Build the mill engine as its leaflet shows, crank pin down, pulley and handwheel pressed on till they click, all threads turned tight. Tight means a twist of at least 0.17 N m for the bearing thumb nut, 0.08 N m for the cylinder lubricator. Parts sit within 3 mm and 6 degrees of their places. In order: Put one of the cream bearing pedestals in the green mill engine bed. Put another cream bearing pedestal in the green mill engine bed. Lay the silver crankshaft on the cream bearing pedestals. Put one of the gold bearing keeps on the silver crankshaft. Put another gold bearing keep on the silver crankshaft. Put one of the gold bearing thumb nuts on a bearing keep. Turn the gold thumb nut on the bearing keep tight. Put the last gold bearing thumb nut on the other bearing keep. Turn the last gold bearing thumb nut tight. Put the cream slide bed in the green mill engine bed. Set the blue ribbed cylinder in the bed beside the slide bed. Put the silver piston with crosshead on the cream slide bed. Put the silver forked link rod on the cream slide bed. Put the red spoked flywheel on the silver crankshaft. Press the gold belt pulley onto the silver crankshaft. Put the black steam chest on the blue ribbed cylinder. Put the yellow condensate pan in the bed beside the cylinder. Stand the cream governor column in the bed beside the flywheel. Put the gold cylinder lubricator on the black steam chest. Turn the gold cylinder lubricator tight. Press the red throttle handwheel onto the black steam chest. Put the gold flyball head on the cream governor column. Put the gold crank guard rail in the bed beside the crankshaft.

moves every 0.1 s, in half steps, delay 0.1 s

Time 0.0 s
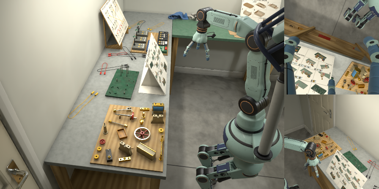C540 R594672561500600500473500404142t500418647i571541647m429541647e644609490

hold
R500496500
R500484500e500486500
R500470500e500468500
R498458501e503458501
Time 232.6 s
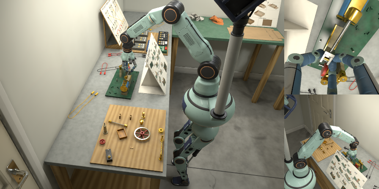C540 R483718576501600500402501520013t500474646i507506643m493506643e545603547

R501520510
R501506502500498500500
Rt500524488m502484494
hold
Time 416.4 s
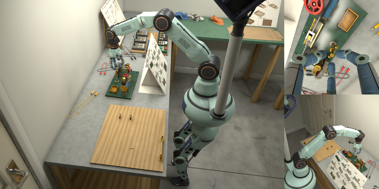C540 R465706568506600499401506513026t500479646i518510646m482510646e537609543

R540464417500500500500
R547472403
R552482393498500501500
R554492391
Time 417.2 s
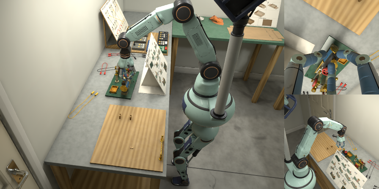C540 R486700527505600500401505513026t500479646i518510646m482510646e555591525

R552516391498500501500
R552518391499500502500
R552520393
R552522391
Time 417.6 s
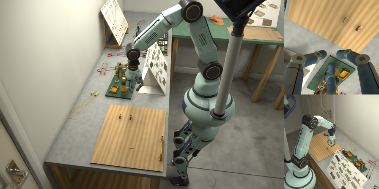C540 R498704503503600500401503513026t500479646i518510646m482510646e562587517

R552526391498500501500
R552528391
R551526394498500501500
R552528391498500501500
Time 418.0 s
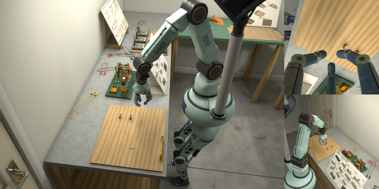C540 R509709479502600501401502513026t500479646i518510646m482510646e565586508

R552530391498500501500
R552532393
R552534393498500501500
R549534396
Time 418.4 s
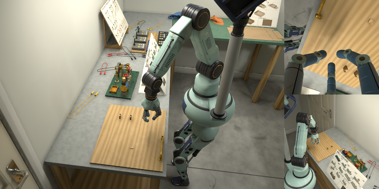C540 R521716456501600501401501513026t500479646i518510646m482510646e565589497

R548534398498500501500
R541532411
R534526425498500501500
R528522441
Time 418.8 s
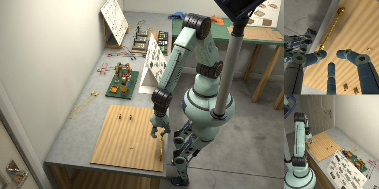C540 R531723436500600501401500513026t500479646i518510646m482510646e565594483

R520518458
R512510474
R505504488
hold
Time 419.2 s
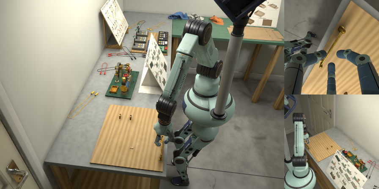C540 R535726428500600501401500513026t500479646i518510646m482510646e565598476

hold
R499512504498500501500
R499526504498498501500
R499534502
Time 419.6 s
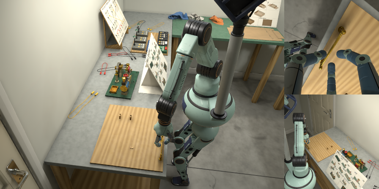C540 R535728428500600500401500513026t500479646i518510646m482510646e565598476

R501536502
R501532502
R500524500
hold
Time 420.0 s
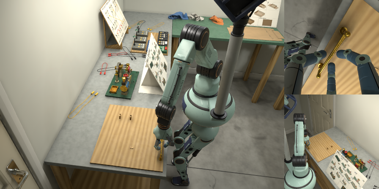C540 R535735428500600500401500512026t500479646i518510646m482510646e562602473

R500504500
R500500500
hold
Rt500504500i496498500m504499500
hold
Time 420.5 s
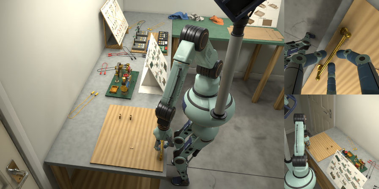C540 R535736428500600500401500512026t500479646i518510646m482510646e562603472

R500498500t500504500i496498500m503498500
Rt500504500i496498500m503498500
Rt500504500i496498500m503498500
Rt500504500i496498500m503498500
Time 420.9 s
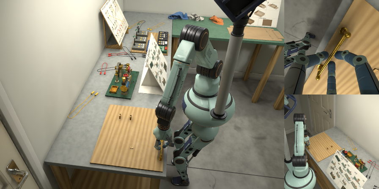C540 R535736428500600500401500512016t500485646i513508647m486508646e562602472

Rt500504500i496497500m504498500
Rt500504500i496497500m504498500
Rt500499500i495497500m504498500
Ri495497500m504498500
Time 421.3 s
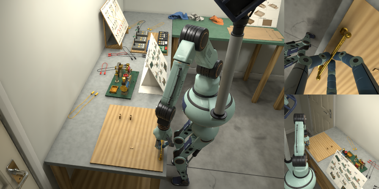C540 R535736428500600500401500512007t500489647i509505647m490506646e562602472

Rt500499500i495497499m504497500
Rm504497500
Rm501499499
Rt500505498i493496496m505497496
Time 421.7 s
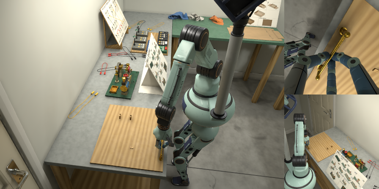C540 R535736428500600500401500512004t500487647i506504648m493504647e562602472

Rt500508496i489494493m509495494
Rt500506497i490494494m508496495
Ri492495496m507497497
Rt500506498i491495495m508496496
Rt500506497i490494494m509496495
Rt500507496i489494493m510495494
R500498500
R493484506t500507497
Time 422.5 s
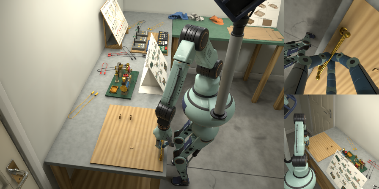C540 R535735428500600500401500512000t500489646i505503647m493503646e562602472

R485468512
R473452524
R462442537
R456434553
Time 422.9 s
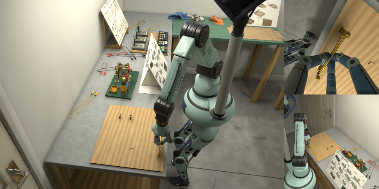C540 R532729431500600500401500512000t500489646i505503647m493503646e563599477

R452430569500502500500
R450430584
R452432593
R454438599
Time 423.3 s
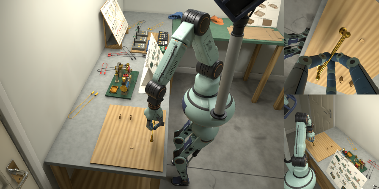C540 R521715445500600499401500513000t500489646i505503647m493503646e565591491

R455442603
R458448606
R462454607504502501500
R463456611
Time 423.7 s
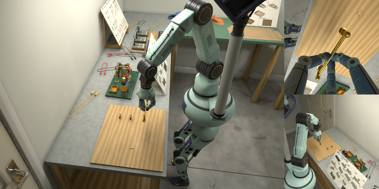C540 R512702467500600498401500513000t500489646i505503647m493503646e569585505

R463462611
R464466615
R465470619502502499500
R469474618
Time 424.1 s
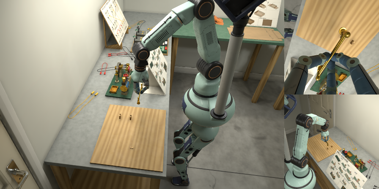C540 R504693492500600499401500514000t500489646i505503647m493503646e573582515

R470480620
R472486621
R473490623
R474498623
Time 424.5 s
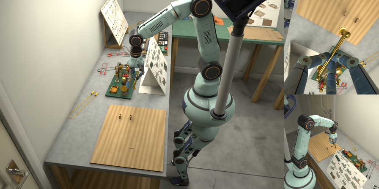C540 R496688521500600499401500515000t500489646i505503647m493503646e572582523

R476504622504502501500
R479512623
R483522622
R488534619
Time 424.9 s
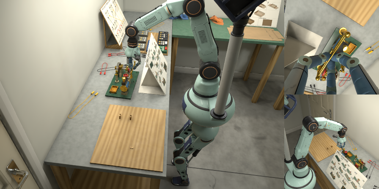C540 R492690548500600499401500515000t500489646i505503647m493503646e565586531

R491544616502502499500
R496558611
R500570601
R505582590
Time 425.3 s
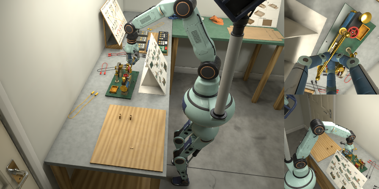C540 R490698569500600499401500516000t500489646i505503647m493503646e558591539

R511584572
R512580553
R512570536
R511554524
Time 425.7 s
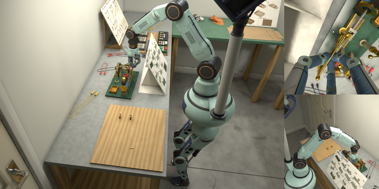C540 R492715586500600499401500516000t500489646i505503647m493503646e551599550

R508540516
R504522507
hold
hold
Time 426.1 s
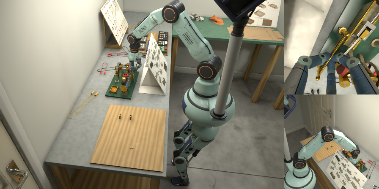C540 R494725590500600500401500516000t500489646i505503647m493503646e548603554

R500500500
R502504501
R504508501498500501500
R504510499
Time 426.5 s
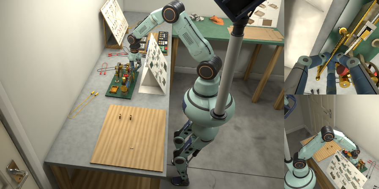C540 R494725590500600500401500516000t500489646i505503647m493503646e548604554

R504510499499502502500
R506510498497500503500
R506510500
R504508501498500501500
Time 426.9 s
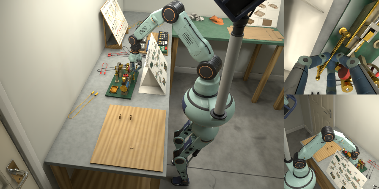C540 R495727589499600498401499516000t500489646i505503647m493503646e548604555

hold
R500502500
R500506500
R500508500
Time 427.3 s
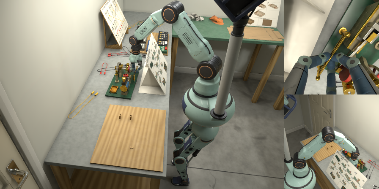C540 R495728589498600497401499517000t500489646i505503647m493503646e547605555

R500510500
R500510500
R500510500
R500510500
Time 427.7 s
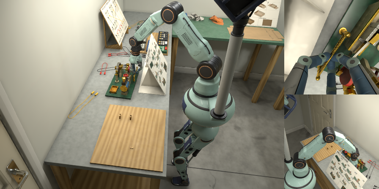C540 R495731589498600497401499516000t500489646i505503647m493503646e546606556

R500510500
R500510500
R500510500
R500508500
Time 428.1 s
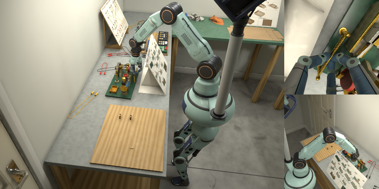C540 R495733589498600497401499516000t500489646i505503647m493503646e545607557

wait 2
Rt500506497i491495494m509496495
Rt500503499i497498497m504499498
Rt500499500i504503499m497503500
Rt500497500i507504500m494504500
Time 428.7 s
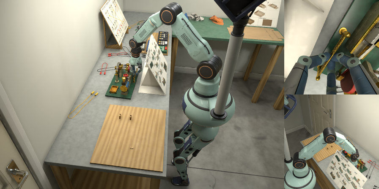C540 R495734589498600497401499516001t500489646i506503646m493503646e545607557

Rt500497500
hold
R500496500
R500482500
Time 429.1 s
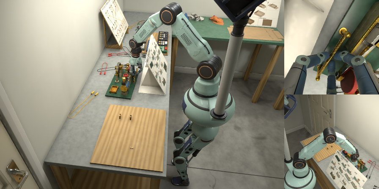C540 R495734589498600497401499516012t500485646i512507647m488507646e545607557

R500470500
R500466500
R500470500
R500484500
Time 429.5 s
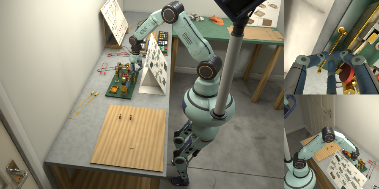C540 R495728589498600498401499516013t500485646i512507647m487507646e547605555

hold
hold
hold
R498482501500492500500t500490500i510506500m491506500
R493464498502484499500
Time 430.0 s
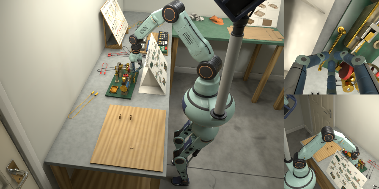C540 R495727589498600497401499516013t500485646i512507647m487507646e548604555

R482454496504476499500t500492500
R473456493504470499500
R469470492503474497500
R469484494501482498500
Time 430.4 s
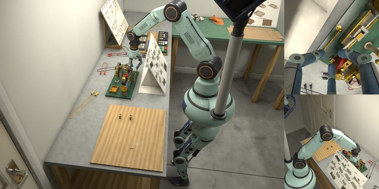C540 R492718589499600499400499499034t500475646i521512647m479513646e550601552

R481494497500490500500
hold
hold
hold
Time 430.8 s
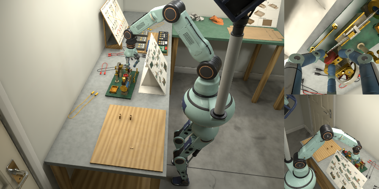C540 R487716588500600500400500490035t500475646i522513647m478513646e548602551

hold
R501504498
R501508498
R501508498
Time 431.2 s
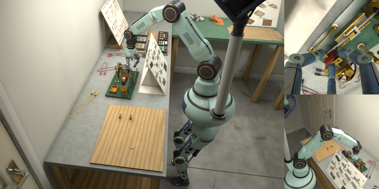C540 R488716587500600500400500490035t500475646i522513647m478513646e548602551

R501508498
R499508498
R500510500
R500510500
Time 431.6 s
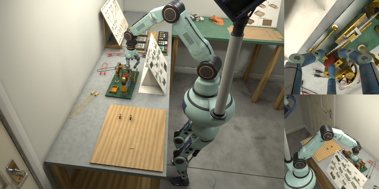C540 R488718587500600500400500490035t500475646i522513647m478513646e548602551

R500510500
R500510500
R500508500
R500506500
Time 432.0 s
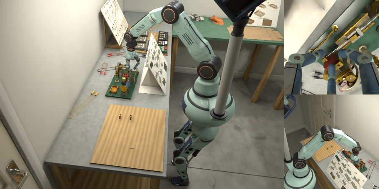C540 R488720587500600500400500490034t500475646i522513647m479512646e547603552

Rm499500501
R500500500
Rm497501502
Rm497501502
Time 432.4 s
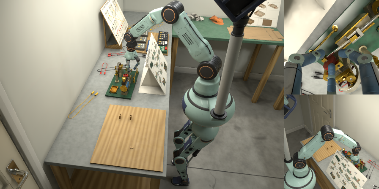C540 R488720587499600500400499490034t500475646i522513647m480512646e547603552

hold
hold
Rm497502501
R501502502
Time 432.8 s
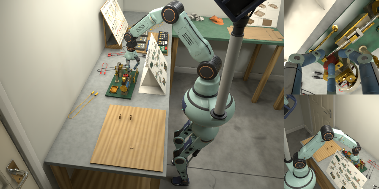C540 R488720587499600500400499490034t500475646i522513647m480512646e547603552

R502502506499502498500m496502502
R502502508
R501502510
R501502510m494502502
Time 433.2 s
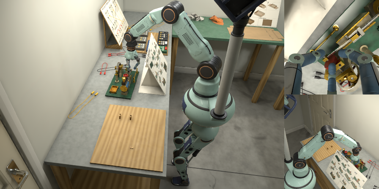C540 R488720588500600500400500491033t500475646i522513647m481512646e547604552

R500502508m492502502
R500502508m491502502
R501502510m490502502
R501502510m490503503
